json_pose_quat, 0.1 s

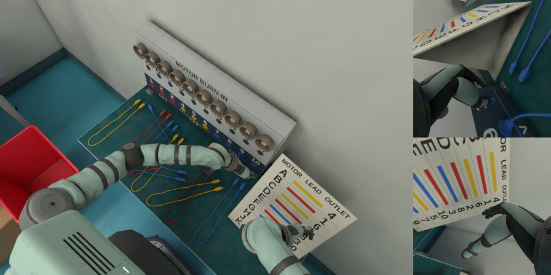R 460 -301 283, -10 -56 -82, 98 -18 0, 81, tips 13 -10 103, 18 89 104, 3 90 105. L 624 -38 93, 58 2 -82, -3 100 1, 12, tips 13 -22 104, 13 -57 105, 5 -37 62. Base. Camera 225 -132 1075, 36 27 -89, 66 -75 4
{"right": {"position": [0.460, -0.301, 0.283], "rotation": [0.191, 0.734, 0.610, -0.229], "gripper": 0.081, "thumb": [0.013, -0.010, 0.103], "index": [0.018, 0.089, 0.104], "middle": [0.003, 0.090, 0.105]}, "left": {"position": [0.624, -0.038, 0.093], "rotation": [0.303, -0.015, 0.953, 0.008], "gripper": 0.012, "thumb": [0.013, -0.022, 0.104], "index": [0.013, -0.057, 0.105], "middle": [0.005, -0.037, 0.062]}, "base": [0.000, 0.000, 0.000]}

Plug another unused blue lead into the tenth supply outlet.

{"right": {"position": [0.460, -0.298, 0.285], "rotation": [0.193, 0.734, 0.610, -0.230]}, "left": {"position": [0.624, -0.035, 0.093], "rotation": [0.303, -0.015, 0.953, 0.007], "thumb": [0.013, -0.021, 0.104]}}
